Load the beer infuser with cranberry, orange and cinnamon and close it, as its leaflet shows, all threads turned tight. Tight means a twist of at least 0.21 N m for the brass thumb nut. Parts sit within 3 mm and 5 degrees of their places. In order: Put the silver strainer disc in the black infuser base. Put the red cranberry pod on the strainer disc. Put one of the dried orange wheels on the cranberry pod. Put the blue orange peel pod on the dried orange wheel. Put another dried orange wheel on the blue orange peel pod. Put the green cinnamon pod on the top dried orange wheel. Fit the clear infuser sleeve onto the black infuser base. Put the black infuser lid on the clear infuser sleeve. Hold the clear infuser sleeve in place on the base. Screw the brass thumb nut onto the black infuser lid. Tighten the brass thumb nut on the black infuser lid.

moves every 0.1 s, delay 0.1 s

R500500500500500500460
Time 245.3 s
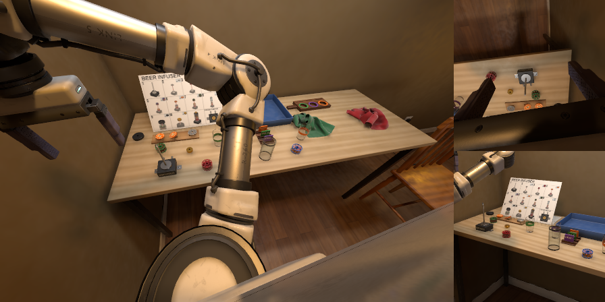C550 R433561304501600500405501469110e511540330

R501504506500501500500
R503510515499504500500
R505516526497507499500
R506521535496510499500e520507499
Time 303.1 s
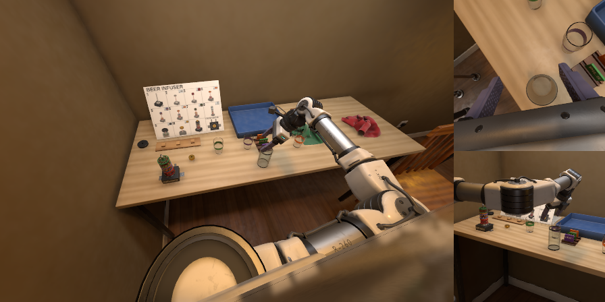C550 R545628373449585511521500598084e584582278

R505507501
R501502500
hold
hold
R499512501
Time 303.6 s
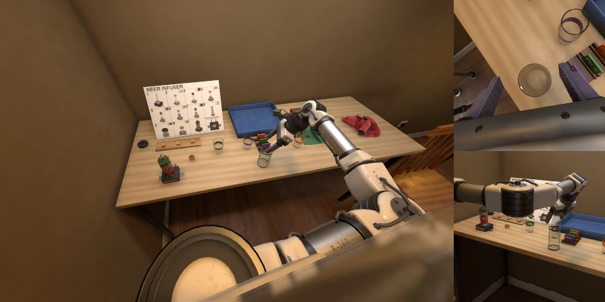C550 R549631374449586511521500598084e584583278

R499525501
R499533502
R500535502
R500528501
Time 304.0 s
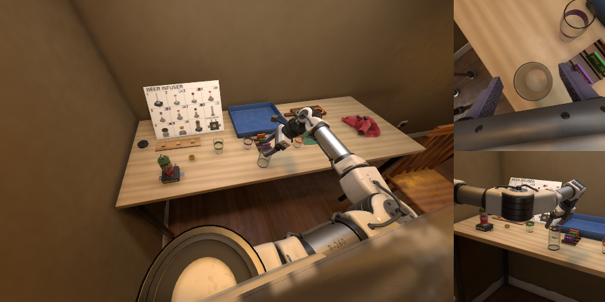C550 R549640374449585511521500598084e583588278

R500519501500500499472
R500510500
R500504500
hold
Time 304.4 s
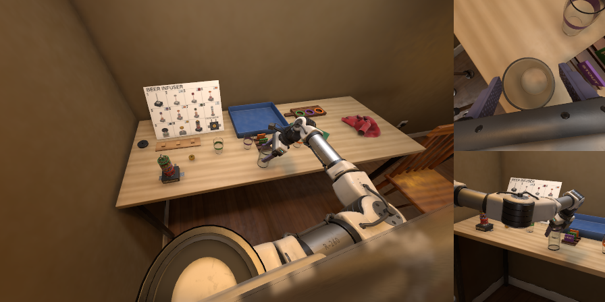C550 R549649375450586510521500598084e583592279

hold
hold
hold
hold
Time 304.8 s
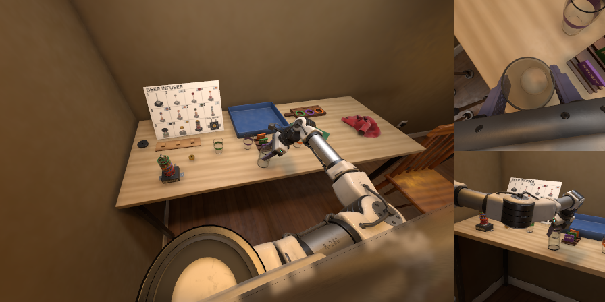C550 R549650375450586510521500598059e583592279

R500500500500500500496
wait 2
R500488500
R498476500
R488467498
R476463496
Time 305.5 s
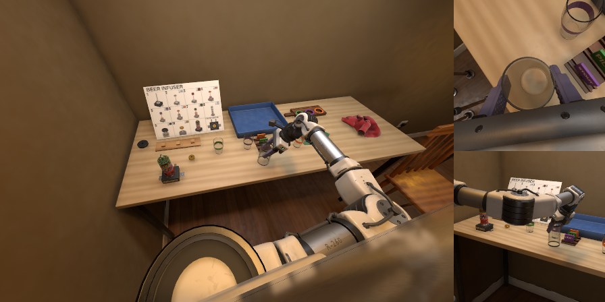C550 R547641374450586510521500598059e583588279

R466465494
R459470493
R455475492500500501500e500484502
R453478492e499484503
